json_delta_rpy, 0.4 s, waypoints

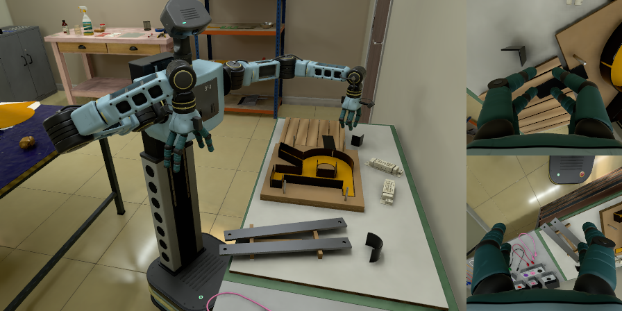R 337 -269 326, 0 0 -100, 0 100 0, 112, tips 19 -66 131, 19 66 131, -19 66 131, -19 -66 131. L 460 561 133, 0 0 -100, -5 -100 0, 22, tips 19 19 131, 19 -19 131, -19 -19 131, -19 18 131. Base. Camera 957 -815 794, -56 66 -50, 77 63 -3

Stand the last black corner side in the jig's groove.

{"right": {"position": {"x": 0.0, "y": -0.1, "z": 0.0}, "ring": {"ring_x": 0.0, "ring_y": 0.1, "ring_z": 0.0}}, "left": {"position": {"x": 2.8, "y": 45.2, "z": -37.7}, "rotation": {"roll": 0.0, "pitch": 0.0, "yaw": 0.5}, "thumb": {"thumb_x": 0.0, "thumb_y": 0.1, "thumb_z": 0.0}, "index": {"index_x": 0.0, "index_y": -0.1, "index_z": -0.1}, "middle": {"middle_x": 0.0, "middle_y": -0.1, "middle_z": 0.0}, "ring": {"ring_x": 0.0, "ring_y": -0.6, "ring_z": -0.1}}}
